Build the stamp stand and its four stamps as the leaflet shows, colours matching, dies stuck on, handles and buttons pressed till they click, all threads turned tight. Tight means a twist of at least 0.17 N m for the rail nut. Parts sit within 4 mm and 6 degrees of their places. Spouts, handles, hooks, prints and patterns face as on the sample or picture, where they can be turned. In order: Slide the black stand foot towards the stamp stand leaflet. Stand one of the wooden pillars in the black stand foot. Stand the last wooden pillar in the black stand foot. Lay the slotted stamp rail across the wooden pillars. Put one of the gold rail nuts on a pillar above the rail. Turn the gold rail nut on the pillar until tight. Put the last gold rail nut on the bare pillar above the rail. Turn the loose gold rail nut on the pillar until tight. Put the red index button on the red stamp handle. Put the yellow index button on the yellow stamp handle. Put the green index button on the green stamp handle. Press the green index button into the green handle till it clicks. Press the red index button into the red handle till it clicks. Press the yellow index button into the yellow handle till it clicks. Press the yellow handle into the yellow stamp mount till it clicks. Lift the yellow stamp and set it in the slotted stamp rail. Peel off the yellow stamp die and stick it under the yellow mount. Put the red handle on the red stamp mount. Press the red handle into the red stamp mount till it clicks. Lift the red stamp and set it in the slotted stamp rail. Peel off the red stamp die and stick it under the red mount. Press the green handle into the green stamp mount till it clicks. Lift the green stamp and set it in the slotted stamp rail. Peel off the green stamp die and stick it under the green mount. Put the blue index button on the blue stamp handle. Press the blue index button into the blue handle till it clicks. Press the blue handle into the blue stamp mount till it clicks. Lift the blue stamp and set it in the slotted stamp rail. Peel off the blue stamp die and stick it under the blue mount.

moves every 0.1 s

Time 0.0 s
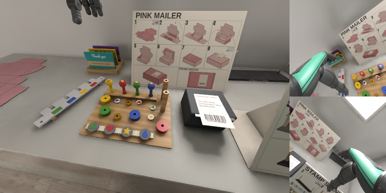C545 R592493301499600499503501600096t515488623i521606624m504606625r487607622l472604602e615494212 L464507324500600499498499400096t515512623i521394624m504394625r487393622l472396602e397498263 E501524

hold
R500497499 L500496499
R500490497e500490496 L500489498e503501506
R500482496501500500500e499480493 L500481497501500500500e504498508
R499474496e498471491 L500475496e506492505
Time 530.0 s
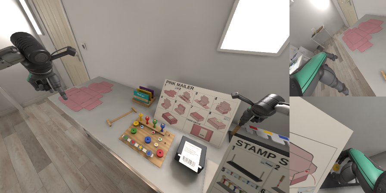C536 R633611339499600500581500558035t515522624i524572625m506572625r490540566l478539560e621541241 L400561340500600501584501445096t515512623i524394624m506395625r490460566l479461559e373533258 E509531

Li493500500m499556473
Li493501500m500550457
Lm503526461
Li498500500
Lm500502493
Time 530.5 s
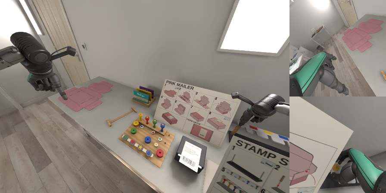C536 R633611339499600500581500558035t515522624i524572625m506572625r490540566l478539560e621541241 L400561340500600501584501445072t515512623i515394624m506456579r490460566l479461559e373533258 E509531

Lm500500495
R500499500 L501500500t500493502i500502501m500500496
R500493500 L506502500t500487502i500508502
R500486500 L513504500t500485500i500511501
R500475499 L525508499500499500500t500489497i500512500
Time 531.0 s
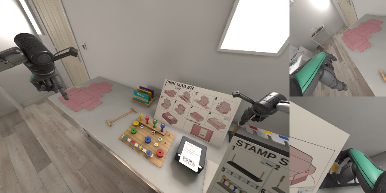C536 R633608339499600500581500558035t515522624i524572625m506572625r490540566l478539560e621540241 L403562340500600501583501445055t516500625i515403626m506456574r490460566l479461559e374533259 E509531

R498468496500499500500 L536513499t500492492i500511493
R491470487500496500500 L545516500500498500500t500490486i500513485
R483478477500493500500 L549517500t500490486i501512484
R475485467500490500500 L552518499500499500500t501489490i501510490e520494534
R469489462499487500500 L552518499500499500500t500495497i500501501e524494535
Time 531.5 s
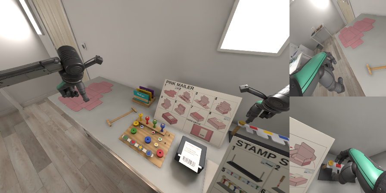C536 R626596331500600501576500565035t515522624i524572625m506572625r490540566l478539560e624538229 L426571340499600501585501447028t516483608i516424608m506456574r490460566l479461559e381531273 E509531

R463490468499486500500 L551517499500498500500t501484495i502514495m500500498r500499498l500500499e528496536
R459492479499485500500 L551518499499498499500t500496499i500501498m499500500r500499500l500500501e531495535
R454492495500485500500 L551518500i500499498m500500501r500500501l500500501e535487533
R452492506500485501500e501500504 L551518501500499500500t500504500i500501500m500500501r500500501e538480530
R455493511499487501500e499496520 L551518500500498500500t501491496i503516494m501500498r500500498l500499498e544477527
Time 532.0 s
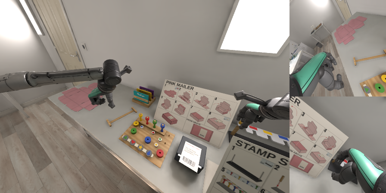C536 R604591323500600501556499583035t515522624i524572625m506572625r490540566l478539560e625538223 L453580339499600500586501450019t516476606i517428607m506456574r490460566l479461560e398526291 E509531

R462495511499489500500 L551517499t500501500i500501500m501500500r500501500l501500500e547475524
R473496510500492500500 L551517499500498499500i499495502m500500501r500500501e550484522
R483498505500495501500 L551517500r500500501l500500501e550495520
R492499502 L551518499500499500500t500502501e551496516
R497498501500499500500 L551517499500499499500e552500513
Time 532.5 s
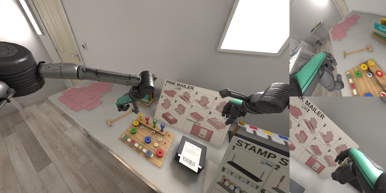C536 R592589327500600500545500589035t515522624i524572625m506572625r490540566l478539560e624536230 L479590339499600500588501453019t516477606i517429607m506456575r490460566l479461560e424519302 E509531

L550517499500498499500e550506510
L549518499
L543515499500499500500
L535513499500499500500
L524508499
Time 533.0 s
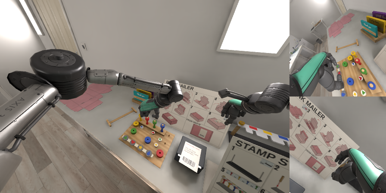C536 R591589327500600500545500589035t515522624i524572625m506572625r490540566l478539560e624536230 L503599339499600500589501455019t517477607i517429607m506456575r490460566l478461560e448525306 E509531

L515505499
hold
L501500500
hold
L500500500
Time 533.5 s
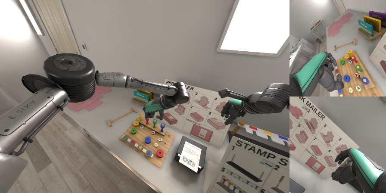C536 R592589327500600500545500589035t515522624i524572625m506572625r490540566l478539560e624536230 L507600339499600500589501455019t517477607i517429607m506456575r490460566l478461560e452526306 E509531

B500501499
B501509489
B504524471
B507538455
B508543449
